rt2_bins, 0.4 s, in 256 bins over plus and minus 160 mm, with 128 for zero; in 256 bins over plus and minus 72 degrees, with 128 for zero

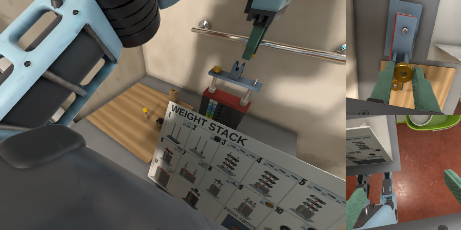R 280 -293 367, -1 0 -100, 0 -100 0, 110. L 574 15 372, 0 2 -100, -97 23 1, 26. Base. Head 27 48. Camera 173 35 515, 60 30 -74, 45 -89 0

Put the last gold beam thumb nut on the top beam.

0 128 128 128 128 128 128 0 129 117 98 128 127 132 255 128 128 128 128 128
